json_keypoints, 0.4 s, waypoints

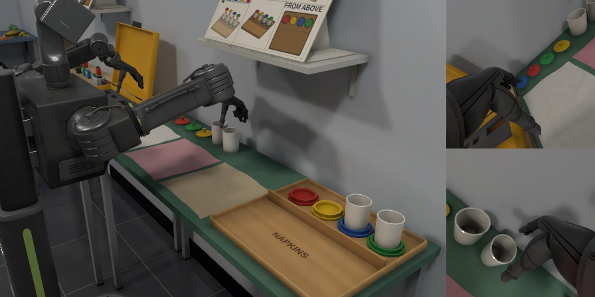R 621 15 114, 0 0 -100, 100 1 0, 81, tips 12 -9 104, 20 84 106, 5 88 105, -8 33 55, -18 33 50. L 415 405 182, 0 0 -100, -100 0 0, 81, tips 13 10 103, 18 -89 104, 3 -90 105, -11 -90 102, -24 -88 86. Base. Camera -225 -1116 645, 53 74 -41, 81 -58 0
{"right": {"points": [621.8, 15.6, 234.3, 570.9, 14.7, 114.5, 671.5, 15.4, 114.0], "thumb": [12.3, -8.7, 103.7], "index": [19.8, 83.5, 106.1], "middle": [5.3, 87.6, 105.4], "ring": [-7.9, 33.3, 55.0], "little": [-18.1, 33.1, 49.7]}, "left": {"points": [415.7, 405.2, 301.7, 365.1, 405.2, 181.8, 465.7, 405.2, 181.5], "thumb": [12.6, 10.4, 103.3], "index": [17.7, -89.1, 104.2], "middle": [3.4, -89.6, 105.2], "ring": [-10.5, -90.1, 102.1], "little": [-23.7, -87.9, 85.7]}, "base": [0.0, 0.0, 0.000]}

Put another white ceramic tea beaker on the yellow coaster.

{"right": {"points": [622.3, 27.9, 185.8, 572.2, 27.8, 65.8, 672.2, 27.7, 65.7], "thumb": [12.3, -7.7, 103.7], "index": [19.8, 85.5, 105.0], "middle": [5.3, 86.3, 105.4], "ring": [-7.9, 33.4, 55.1], "little": [-18.0, 33.3, 49.3]}, "left": {"points": [415.6, 404.9, 301.8, 365.1, 404.9, 181.9, 465.7, 404.9, 181.7]}, "base": [0.0, -0.1, 0.000]}
